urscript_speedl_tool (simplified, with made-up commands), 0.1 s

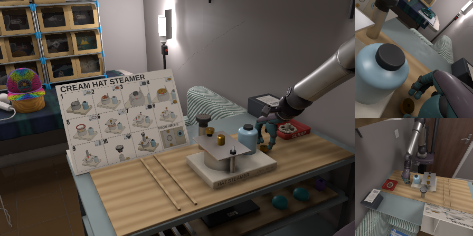R 294 546 1013, 0 100 0, -44 0 90, 35, tips 14 22 124, 23 71 126, 6 72 125, -10 41 66, -22 39 59. Base. Camera 586, -1 40 92, 100 2 0

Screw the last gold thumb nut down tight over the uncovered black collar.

speedl(in_tool([-0.001, 0.000, 0.026, 0.00, 0.00, 0.00]), a=5)
rq_move(161)
set_thumb([0.000, 0.000, 0.000])
set_index([0.000, 0.000, 0.000])
set_middle([0.000, 0.000, 0.000])
set_ring([0.000, 0.000, 0.000])
set_little([0.000, 0.000, 0.000])
set_base([0.000, 0.000, 0.00])
